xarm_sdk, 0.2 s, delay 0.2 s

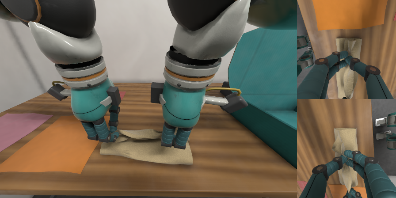R 362 -50 887, 23 0 -97, -96 17 -23, 0, tips 0 -6 146, 12 3 146, -12 5 147. L 382 93 879, 22 0 -98, 96 -16 22, 0, tips 0 5 146, 12 -4 147, -12 -5 147. Base. Head 0 28. Camera 199 0 1067, 88 0 -47, 0 -100 0
right.set_servo_cartesian([362.2, -49.6, 887.3, -166.6, 2.0, -99.3])
right.set_gripper_position(0)
right.move_thumb(0.0, -6.0, 145.5)
right.move_index(11.5, 2.8, 146.0)
right.move_middle(-11.5, 4.6, 146.9)
left.set_servo_cartesian([381.9, 92.7, 879.0, 167.5, -1.9, 81.3])
left.set_gripper_position(0)
left.move_thumb(0.0, 5.4, 145.7)
left.move_index(11.5, -4.1, 147.0)
left.move_middle(-11.5, -5.0, 146.8)
base.move(0.0, 0.0, 0.0)
head.move(0.1, 28.0)

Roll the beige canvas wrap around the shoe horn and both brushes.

right.set_servo_cartesian([348.4, -47.5, 878.1, -164.9, 2.3, -99.3])
right.move_thumb(0.0, 19.0, 130.2)
right.move_index(11.5, -14.6, 136.6)
right.move_middle(-11.5, -15.2, 136.4)
left.set_servo_cartesian([360.3, 96.3, 877.0, 166.0, -2.1, 81.2])
left.move_thumb(0.0, -19.4, 130.4)
left.move_index(11.5, 16.1, 136.0)
left.move_middle(-11.5, 14.4, 136.4)
base.move(-0.1, 0.0, 0.0)
